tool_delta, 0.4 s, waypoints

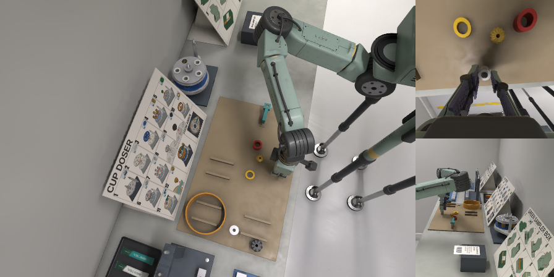R 183 905 254, 0 100 0, 38 0 93, 25. Base. Camera 961, -6 92 38, 100 7 0

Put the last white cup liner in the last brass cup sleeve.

R598556419500500511492 B500500500
